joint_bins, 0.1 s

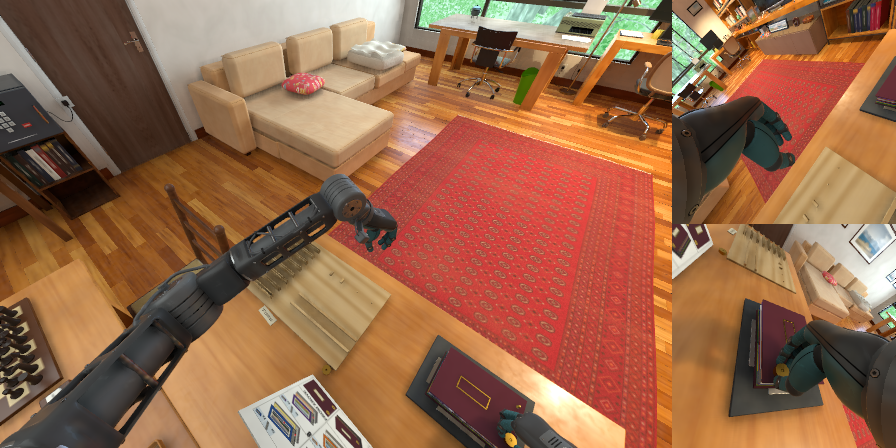R joints 24 83 -65 114 -103 20 161, 387 -334 74, 1 -1 -100, 70 71 0, 17, tips 15 31 124, 24 63 125, 6 64 124, -10 43 56. L joints 57 22 -47 81 55 -74 -3, 645 72 280, -2 3 -100, -73 69 3, 20, tips 15 -29 125, 24 -64 126, 6 -65 125, -10 -41 66. Torso joints 456. Base. Camera 233 28 818, 62 24 -75, 36 -93 0

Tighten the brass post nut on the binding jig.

129 128 128 127 135 130 119 8 127 123 130 129 129 129 128 129 129 128 128 128 128 128 128 128 128 128 128 54 128 128 128 128 128 128 128 128 128 128 128 128 128 128 128 128
